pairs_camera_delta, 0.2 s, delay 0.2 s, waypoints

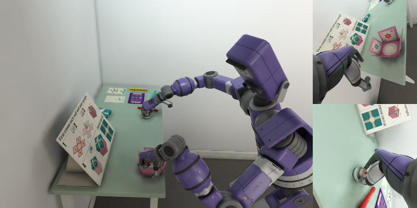R -68 65 1492, -24 56 79, -90 18 -40, 16, tips 15 24 125, 15 67 125, 6 44 73, -10 40 65. L -38 287 933, -20 91 36, 69 39 -61, 37, tips 15 -11 112, 15 -82 113, 6 -44 74, -10 -40 66. Base. Camera 1653, 5 -87 -50

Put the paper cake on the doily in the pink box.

R: position x=+7 y=-17 z=-43 grip=-15 thumb thumb_x=+0 thumb_y=+8 thumb_z=-2 index index_x=+1 index_y=-6 index_z=-1 middle middle_x=+0 middle_y=+0 middle_z=-4 ring ring_x=+0 ring_y=+0 ring_z=-5 | L: position x=+0 y=+0 z=+1 rotation rx=+0.1 ry=-0.2 rz=+0.0 grip=+1 thumb thumb_x=-1 thumb_y=+1 thumb_z=+0 middle middle_x=+0 middle_y=+0 middle_z=+0 ring ring_x=+0 ring_y=+0 ring_z=+0
